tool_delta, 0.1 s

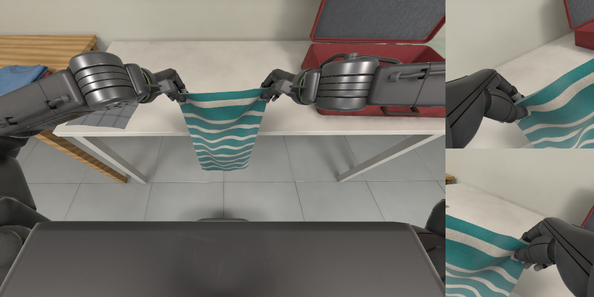R 103 297 328, -42 89 17, 1 -18 98, 0, tips 13 39 105, 20 47 107, 1 45 107, -11 38 102, -23 40 92. L -102 298 330, 38 91 16, -1 17 -98, 0, tips 13 -31 106, 18 -42 106, 3 -45 107, -11 -38 102, -24 -40 92. Base. Head 0 60. Camera 1284, 0 87 50, 100 0 0

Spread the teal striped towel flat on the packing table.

R500500500500500500500t503530484i496481491m502489495r500499499l500500500 L500500500500500500500t504469485i498515493m501510495r500500500l500500500 B517502500 E500500
